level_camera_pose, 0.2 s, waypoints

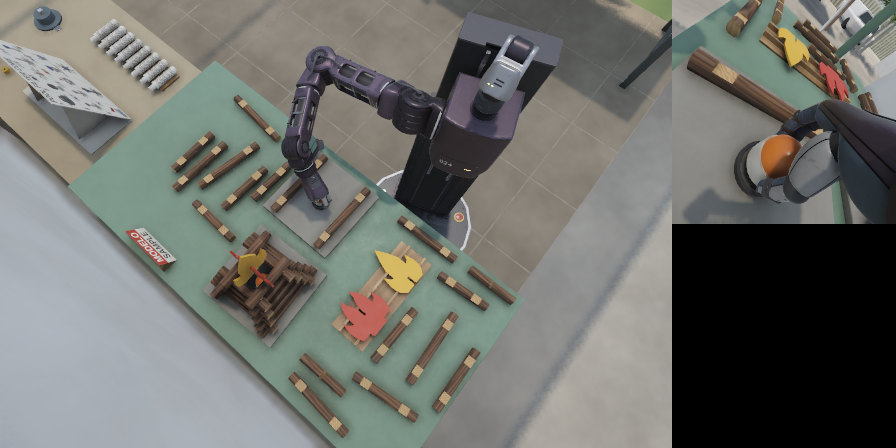R -46 1166 479, 0 100 0, 56 0 -83, 43, tips 13 10 105, 21 66 105, 5 66 105, -9 36 47, -18 35 43. Base. Camera 1225, 0 95 31, 100 0 0
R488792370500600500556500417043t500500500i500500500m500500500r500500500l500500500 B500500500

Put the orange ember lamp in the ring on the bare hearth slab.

R488793370499600501557501418029t501524495i498487498m500487497
